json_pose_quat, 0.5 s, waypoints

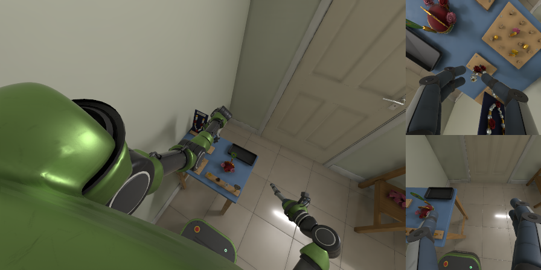R 465 -189 275, 76 11 -64, 14 -99 0, 126, tips 0 -75 146, 12 74 147, -12 74 147. L 591 293 148, -4 -10 -99, -52 85 -7, 28, tips 0 23 146, 12 -22 147, -12 -22 146. Base. Head 32 56. Camera 94 39 1024, 47 30 -83, 54 -84 0
{"right": {"position": [0.465, -0.189, 0.275], "rotation": [0.030, -0.904, -0.066, -0.421], "gripper": 0.126, "thumb": [0.000, -0.075, 0.146], "index": [0.012, 0.074, 0.147], "middle": [-0.012, 0.074, 0.147]}, "left": {"position": [0.591, 0.293, 0.148], "rotation": [0.033, 0.271, -0.961, 0.043], "gripper": 0.028, "thumb": [0.000, 0.023, 0.146], "index": [0.012, -0.022, 0.147], "middle": [-0.012, -0.022, 0.146]}, "base": [0.000, 0.000, 0.000], "head": [0.567, 0.972]}

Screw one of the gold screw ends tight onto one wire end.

{"left": {"position": [0.584, 0.293, 0.160], "rotation": [-0.020, 0.300, -0.952, 0.063], "gripper": 0.017, "thumb": [0.000, 0.018, 0.146], "index": [0.012, -0.017, 0.147], "middle": [-0.012, -0.017, 0.146]}, "head": [0.566, 0.972]}
